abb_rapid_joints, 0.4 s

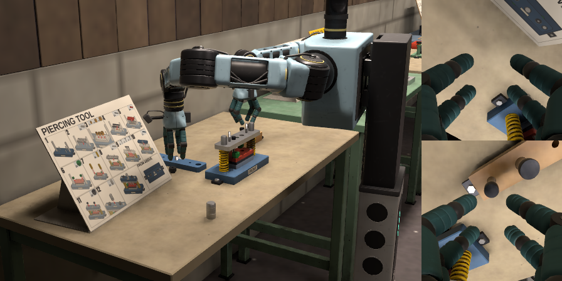R joints 77 71 -85 117 -97 85 -4, 417 -288 114, 0 0 -100, -64 -77 0, 27, tips 19 -22 131, 19 22 131, -19 21 131, -19 -21 131. L joints 102 39 -113 99 -83 74 2, 483 160 120, 0 0 -100, 58 -82 -1, 34, tips 18 25 131, 19 -25 131, -19 -25 131, -19 25 131. Torso joints 739. Base. Camera -237 1608 665, 37 -88 -30, -92 -38 -1
T_ROB_R: MoveAbsJ [76.8,70.9,-84.8,116.9,-97.3,85.4,-4.3], vmax, fine, tool0;
T_ROB_R: g_MoveTo 27.1;
T_ROB_R: Set_thumb [19.0,-21.7,130.8];
T_ROB_R: Set_index [18.6,21.6,131.0];
T_ROB_R: Set_middle [-18.6,21.5,130.9];
T_ROB_R: Set_ring [-18.6,-21.2,130.7];
T_ROB_L: MoveAbsJ [101.7,39.3,-112.6,98.7,-83.1,74.0,2.0], vmax, fine, tool0;
T_ROB_L: g_MoveTo 34.3;
T_ROB_L: Set_thumb [18.5,25.3,131.2];
T_ROB_L: Set_index [18.6,-25.2,131.3];
T_ROB_L: Set_middle [-18.6,-25.0,131.0];
T_ROB_L: Set_ring [-18.6,24.8,131.5];
Set_torso [739.4];
Set_base [0.0,0.0,0.0];

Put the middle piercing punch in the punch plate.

T_ROB_R: MoveAbsJ [73.9,70.0,-87.5,115.4,-100.7,80.9,-4.2], vmax, fine, tool0;
T_ROB_R: g_MoveTo 20.7;
T_ROB_R: Set_thumb [19.0,-17.7,130.8];
T_ROB_R: Set_index [18.6,16.6,131.0];
T_ROB_R: Set_middle [-18.6,16.5,130.9];
T_ROB_R: Set_ring [-18.6,-17.2,130.8];
T_ROB_L: Set_index [18.6,-25.3,131.3];
T_ROB_L: Set_middle [-18.6,-25.5,131.0];
T_ROB_L: Set_ring [-18.6,24.9,131.4];
Set_base [-0.1,0.0,0.0];
